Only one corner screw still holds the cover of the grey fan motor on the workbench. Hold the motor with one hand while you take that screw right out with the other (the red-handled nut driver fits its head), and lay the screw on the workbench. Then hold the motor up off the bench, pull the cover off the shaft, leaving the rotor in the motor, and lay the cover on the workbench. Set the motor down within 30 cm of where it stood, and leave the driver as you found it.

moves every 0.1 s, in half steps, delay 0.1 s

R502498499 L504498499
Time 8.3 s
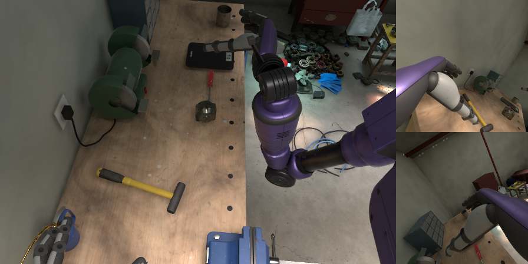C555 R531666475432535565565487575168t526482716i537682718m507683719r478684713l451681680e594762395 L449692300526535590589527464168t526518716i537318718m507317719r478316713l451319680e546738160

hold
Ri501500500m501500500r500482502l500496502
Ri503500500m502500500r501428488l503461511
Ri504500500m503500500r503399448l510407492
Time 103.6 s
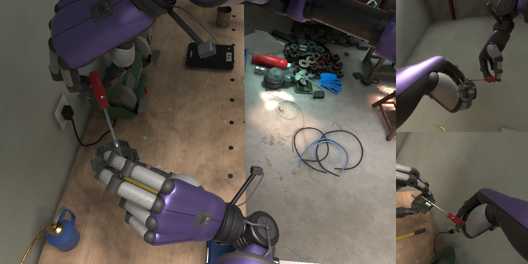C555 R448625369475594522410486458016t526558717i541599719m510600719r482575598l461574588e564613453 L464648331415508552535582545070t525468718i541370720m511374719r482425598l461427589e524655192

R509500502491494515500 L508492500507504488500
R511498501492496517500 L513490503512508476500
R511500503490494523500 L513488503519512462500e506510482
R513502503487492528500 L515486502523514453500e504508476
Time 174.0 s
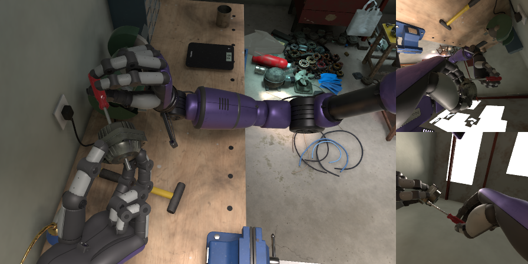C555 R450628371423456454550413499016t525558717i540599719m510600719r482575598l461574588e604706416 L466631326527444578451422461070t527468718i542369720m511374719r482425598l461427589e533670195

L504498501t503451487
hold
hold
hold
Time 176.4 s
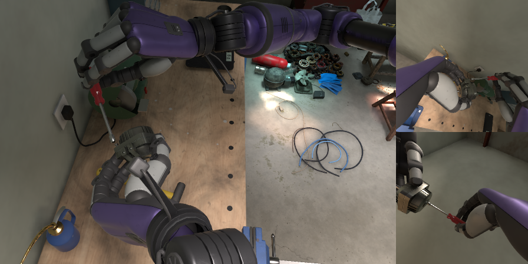C555 R447624373417553481457419460016t525558717i540599719m511601719r482575598l461574588e614650473 L474639332495538592581448526070t524468717i542369719m510373719r482425598l461427589e524651170

R496484493514502476500e433444497 L506508507482488540500
R496482493516502475500e423464481 L506510507482488540500
R499482488516502475500e417470474 L508514506480488542500
R498478486518504475500 L504512507479486545500
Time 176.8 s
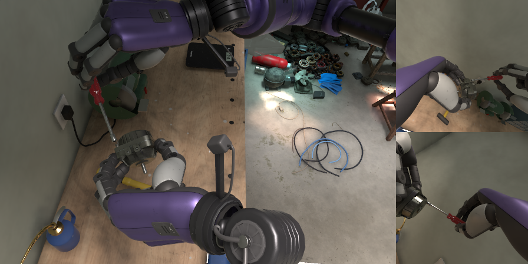C555 R446624372428568490443433453016t525558717i540599719m511601719r482575598l461574588e605641473 L473642333476545586590476538070t524468717i542369719m510373719r482425598l461427589e523649174

R498478486520506474500 L502514506477486547500e494494533
R498476486522508474500 L500516506478484549500e494492533
R500478485524512473500 L497518503476482552500e495492535
R502478485524514473500 L497516503475482554500e496494538
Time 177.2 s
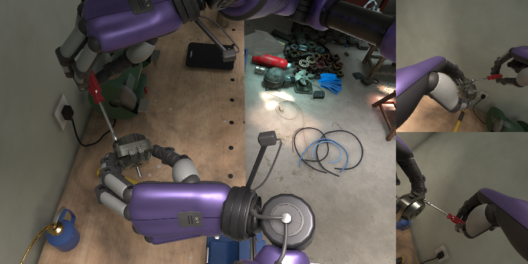C555 R446621371446584508426457448016t525558717i540599719m511601719r482575598l461574588e583628465 L471645333446543572584523549070t524468717i542370719m510374719r482425598l461427589e521646183

R505480486524518473500 L496516501475484554500e498494538
R505480488524520473500t507546481i496476490 L492516502475484554500t507450487e501502535
R505482488522522474500 L488512501476484556500e516538529
R508486490520522474500 L489512499476484552500e527566518
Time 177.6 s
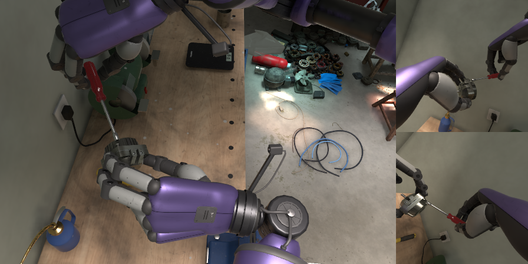C555 R447619371464590526414479454016t526558717i541599719m511601719r482575598l461574588e568619456 L468647332424529559562560550070t524468717i542370719m510374719r482425598l461427589e520645190

R508490492517520479500 L493510496481486544500e528562511
R507490494512516484500 L495506497488492534500e524552504
R506492498506510492500 L500502500494496518500
hold
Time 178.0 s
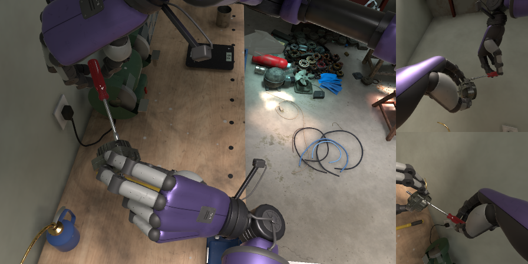C555 R449617370483590539406497465016t526558717i541599719m511601719r482575598l461574588e555608443 L465648331413511548536582545070t524468718i542370719m510374719r482425598l461427589e525656194

L504494501502502499500
R506498498501498502500
hold
R507500494 L504496499502500499500
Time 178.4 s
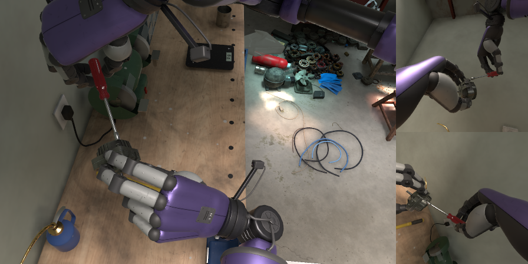C555 R449617370482590540406497465016t526558717i541599719m511601719r482575598l461574588e554607442 L465648331413511549536582545070t524468718i542370719m510374719r482425598l461427589e526657194

R508502492498502501500 L506496500502498501500
R510502491497502503500
R508500492 Lt508450487
R505504495499498504500 L502494499
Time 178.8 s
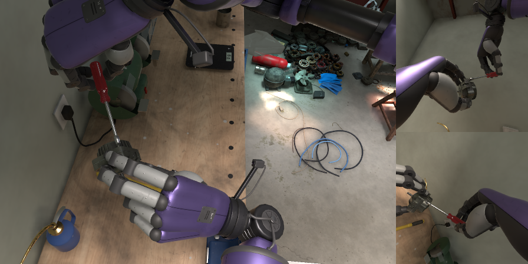C555 R450618369482590539406495466016t526558717i541599719m511601719r482575598l461574588e554608442 L465648331413510548535581546070t524468718i542370719m510374719r482425598l461427589e526658195

R501508498499498504500
R502510499499498502500
R502510501497496503500
R503512503490494503500
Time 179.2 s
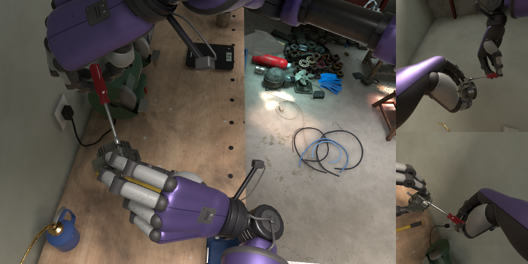C555 R449620369479590538407493465016t525559717i541599719m511601720r482575598l461574588e555610444 L465648331413510548535581547070t525468718i542370719m510374719r482425598l461427589e526658195

R500514506484492500500
R497514511479492499500
R495518512477492500500
R500512508482492503500
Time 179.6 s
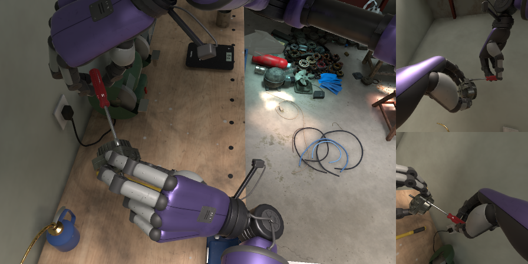C555 R448624370477594523409487460016t526559717i541599719m511601720r482575598l461574588e562617450 L465648331413510548535581546070t526468718i542370719m510374719r482425598l461427589e526658195

R505506505488494509500 L506496498501500498500
R509500502491496515500 L508494500505504488500
R509498502492496517500 L513490501510508477500
R511498503490494523500 L515484500519512462500
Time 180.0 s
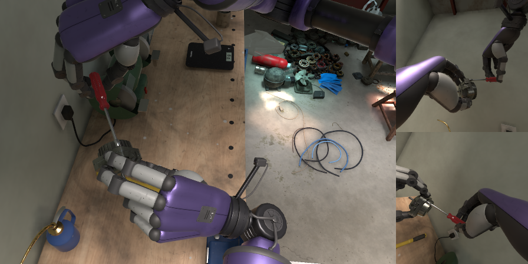C555 R448625370469594516412478458016t526559717i541599719m511601719r482575598l461574588e567622454 L465648332415515550541578547070t526468718i542370719m510374719r482425598l461427589e526659194

R512502507487492528500 L516484500523514453500e508516477
R514502507485490531500t508545482m499481491 L517482502524514448500e506512478
R514500507483490531500 L515478500525514448500e506512478
R512504507483490531500 L512480497525514448500e506512478
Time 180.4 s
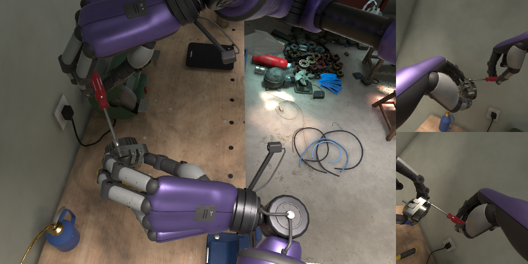C555 R448625370449586505421457456016t526558717i541599719m511601719r482575598l461574588e581630463 L469647333431535563571548551070t526468718i542370719m510374719r482425598l461427589e528662190

R510506506485490531500 L511480495524516450500e506512476
R510506506485490531500 L510478497525516452500e504508476
R510506508485490529500e559546513 L507478496523514453500
R510506508485492529500e552538509 L505478495523514453500
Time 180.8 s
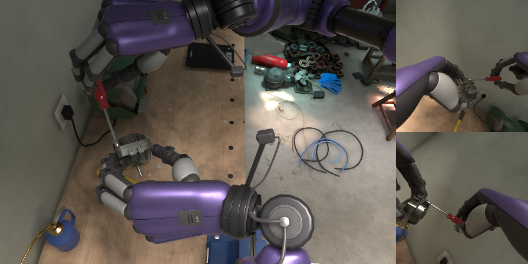C555 R449625370429570491440433457016t527558718i541599719m512600719r482575598l461574588e603642472 L472644333460546579589500546070t526468718i542370719m510374719r482425598l461427589e529664186

R510508506487492528500e541546499 L502478493521514453500
R509510504486492526500e531564486 L500482492521514455500
R505510505486492526500e522574475 L500482492522512457500
R505510505486492526500e516580467 L496484491521512455500
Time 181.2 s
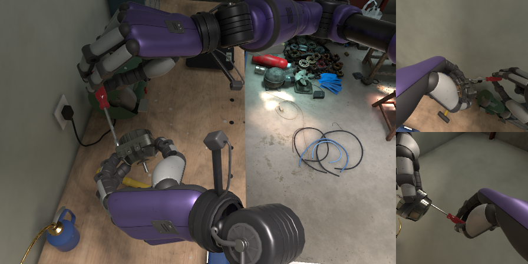C555 R450625371417552480459418461016t526558718i541599719m512600719r482575598l461574588e616653473 L474641333486543589586461533070t526468718i542370719m510374719r482425598l461427589e530666183

R505510503487492528500e512596453 L496484493523514453500e497492480
R505510503485492531500e508610436 L494484491524516450500e483462451
R503512503485492529500 L489484489524516450500e483460453
R502514501485494529500 L486486485524516450500e493480473
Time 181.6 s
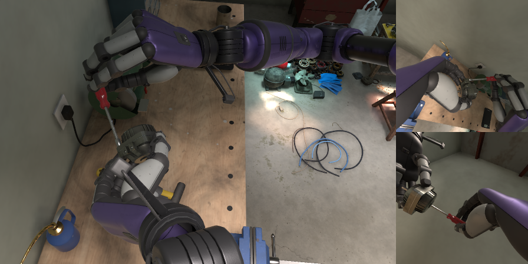C555 R450626371410529469481408467016t526558718i541599719m512600719r482575598l461574588e623673462 L474637332511528596566426514070t526468718i542370719m510374719r482425598l461427589e528661177

R501512502485494529500 L487488489524516448500e493482481
R501514504485492529500 L485492490524516448500e495494497
R499512504483492529500 L483490490524514450500e501510520
R498514501483492529500 L485498490524514450500e506520540
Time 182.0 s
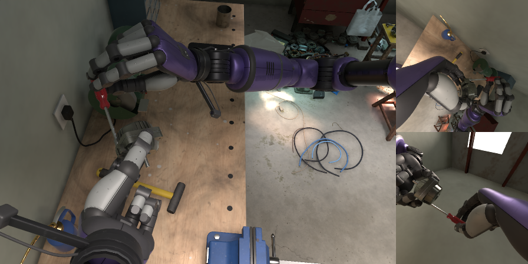C555 R450627371408505461505403476016t527558718i541599719m512600719r482575598l461574588e624693445 L473633330529503596531405493070t526468718i542369719m510374719r482425598l461427589e528660175

R498510501483492531500e451550416 L486498493526514450500
R498510501485492529500e443534426 L486502493525514448500
R496510501485492529500 L486506495524514448500t504450487
R496508501485490529500 L487504497525514448500
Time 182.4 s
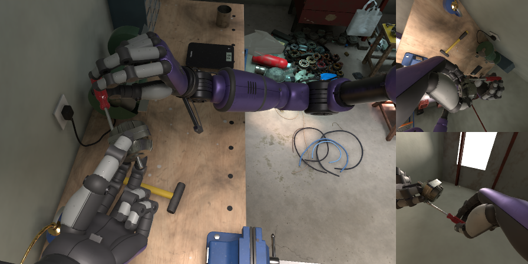C555 R451627372412478457530405488016t527558718i541599719m512600719r482575598l461574588e618703429 L469631328535473589490404475070t527468718i542369719m510374719r482425598l461427589e530666184

R496508499487490528500 L489506497525514448500
R495508497488490524500 L491508498523512455500
R495506497491492519500 L494506500519510464500
R499500496495494512500 L500502500510506477500
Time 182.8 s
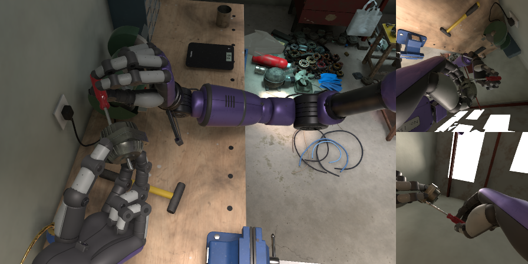C555 R450628372421459455547412498016t527558718i541599719m512600719r482575598l461574588e609706419 L466631327531449580457417464070t526468718i542369719m510374719r482425598l461427589e532669193

hold
hold
hold
R502498501 L502498501501498502500
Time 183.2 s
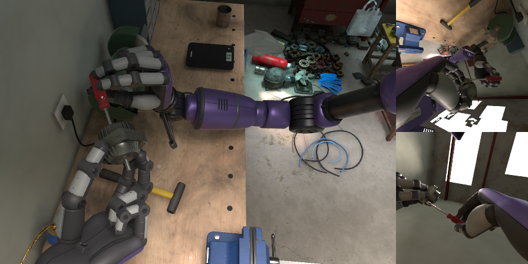C555 R450628372423455454551414500016t527558718i541599719m512600719r482575598l461574588e604705416 L466631326528445578451422462070t526468718i542369719m510374719r482425598l461427589e533670196

R499498504499500496500
R498494509501500496500
R501490512503502495500 L506494500
R502490514504502493500 L506494500499500502500
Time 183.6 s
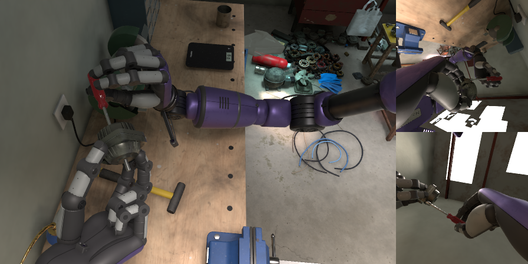C555 R449627373422458454548412499016t527558718i541599719m512600719r482575598l461574588e605705418 L465631327528444578451422462070t526468718i542369719m511374719r482425598l461427589e533670196

R501494510508504483500 L509494502491494519500
R503492505510508475500 L513488503483488538500
R508486500513510470500 L519484501478484549500
R512484497514510467500 L523486502474484557500
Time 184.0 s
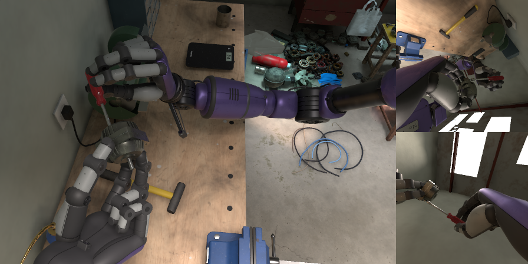C555 R448627374414476455532406491016t527558718i541599719m512600719r482575598l461574588e614702428 L468631328533460585473409467070t526468718i542369719m511374719r482425598l461427589e532669189

R510484497516512467500 L519490503472482557500
R506486498516512467500 L518494506474482557500
R506484498517510469500 L518494506474484557500
R507484496517510469500 L520496507474484557500
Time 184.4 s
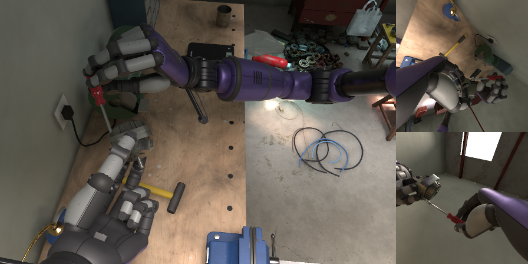C555 R447627374408501461508402479016t527558718i541599719m512600719r482575598l461574588e621696440 L471633329533488594513402483070t526468718i542369719m511374719r482425598l461427589e530665180

R506482498517510469500 L519498508476484556500
R505484497517510469500 L519504508475484554500
R503482497515508469500 L517504508475484554500
R503482497515508469500 L517504508475484552500
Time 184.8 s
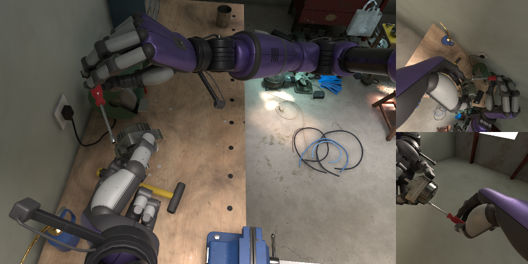C555 R447626373410532471478408468016t527558718i541599719m512600719r482575598l461574588e622672463 L473636331516521596558419508070t525468718i542369719m510374719r482425598l461427589e526657171

R504482499515508471500e451378558 L515504509477486547500
R504484499515508471500e446396539 L515506509479488545500
R501486496515504471500e442412524 L512510507479488545500
R497484495514502474500e436426509 L510510508480488542500
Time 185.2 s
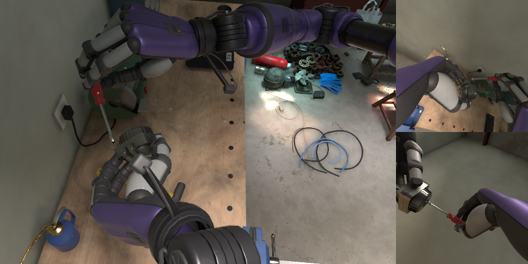C555 R447625373417552481458418462016t527558718i541599719m512600719r482575598l461574588e616655472 L474639332497537593580445525070t525468718i542369719m510374719r482425598l461427589e524653171

R496482493514502476500e431444496 L508508508482488540500
R498482492516502475500e423466481 L506510509480488541500
R497480488516502475500e411480468 L506512507480488542500
R496480486518504475500e403476462 L504514507479486545500e494494524
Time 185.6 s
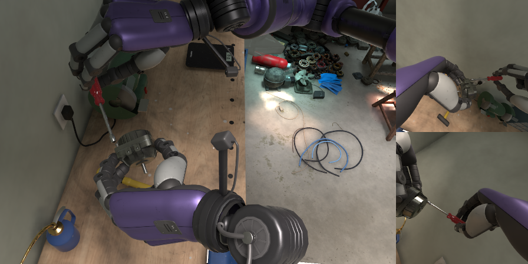C555 R446624373428569490442433454016t527558718i541599719m512600719r482575598l461574588e605642473 L473642333474546585589478539070t525468718i542370719m510374719r482425598l461427589e523650175

R496478486520506474500 L502516506479486547500e495492528
R498476486522510474500 L500514506478484549500e494490533
R501478487522512474500 L499516504476484552500e497494534
R502480485524514473500 L499516504475484554500e497496536
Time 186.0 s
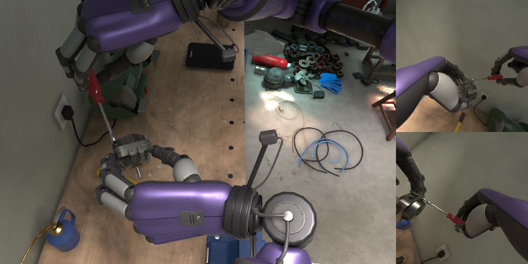C555 R446622371447584508425457450016t527558718i541599719m512600719r482575598l461574588e582630464 L471645333444543571583525550070t524468718i542370719m510374719r482425598l461427589e521647185

R503478489524518475500 L494516502475482554500e495490536
R505480488524520473500 L492514502475482554500e501504537
R507482488522522474500 L490512501475484554500e517542526
R508486490520522474500 L489514499476484552500e531574515
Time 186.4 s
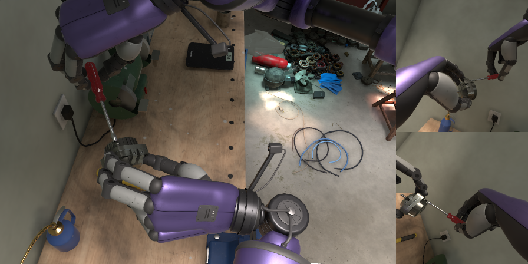C555 R447619371468590528412482456016t527558718i541599719m512600719r482575598l461574588e563617451 L467647332421526555556565550070t525468718i542370719m510374719r482425598l461427589e522648193

R506490492517520479500 L491510498483488544500e535578505
R505492497512516484500 L495504497488492532500e523548500
R506494498 L499500498496498518500
hold
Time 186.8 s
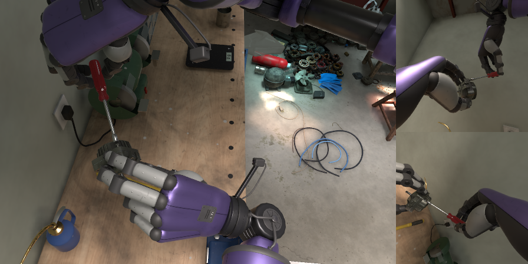C555 R449618371483591539406497466016t527558718i541599719m512600719r482575598l461574588e554610442 L465648331412511547535582546070t524468718i542370719m510374719r482425598l461427589e526658195

hold
hold
hold
hold
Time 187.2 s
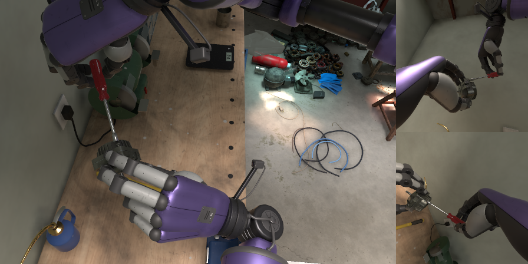C555 R449618371483590539406497466016t527558718i541599719m512600719r482575598l461574588e554610442 L465648331413510548535582546070t524468718i542370719m510374719r482425598l461427589e526658195

hold
L502494499
hold
hold
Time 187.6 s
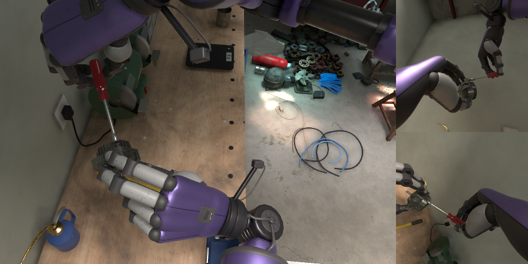C555 R449618371482590539406497466016t527558718i541599719m512600719r482575598l461574588e554610442 L465648331413510548535582546070t524468718i542370719m510374719r482425598l461427589e526658194

Lt507450487
hold
R505496495502500499500 L504496499500498500500
R503494489502498499500 L504494499498496499500
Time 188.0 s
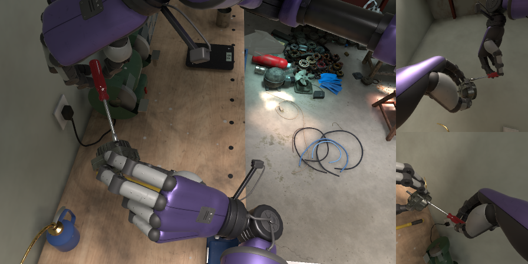C555 R449618371483590539406497466016t527558718i541599719m512600719r482575598l461574588e554610442 L465648331413510548535582546070t525468718i542370719m510374719r482425598l461427589e526658194

R505494486
R506496490501498502500 L502494501
R507502496499498504500
R504508499497498505500
